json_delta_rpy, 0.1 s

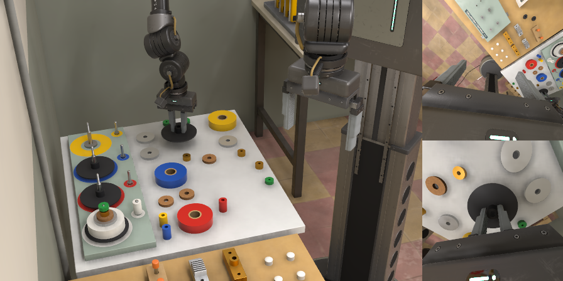R 224 -510 53, 0 0 -100, 36 -93 0, 23. L 603 142 468, 0 0 -100, 0 -100 0, 110. Base. Camera 1431 542 1041, -66 -51 -54, -60 80 -3

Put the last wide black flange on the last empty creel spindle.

{"right": {"position": {"x": 14.0, "y": -14.5, "z": 9.1}, "grip": 0.14}}
